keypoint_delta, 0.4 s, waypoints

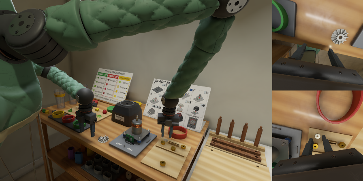R 185 480 769, 0 100 0, 99 0 -12, 31. L -253 476 767, 1 100 0, 84 -1 -54, 74. Base. Camera 524, 1 28 96, 100 -3 0

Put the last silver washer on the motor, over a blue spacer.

R500524499501499504500499498 L500500500 B500500500
